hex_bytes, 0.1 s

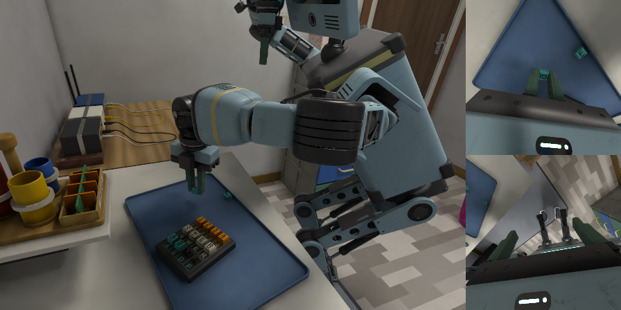R 99 142 891, 0 100 0, 14 0 99, 110. L -84 418 584, 0 100 -1, 90 0 -44, 18. Base. Camera 467, 1 48 88, 100 -2 0

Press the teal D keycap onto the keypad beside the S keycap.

8008008008008008000007068547C080280863EEA2800800800
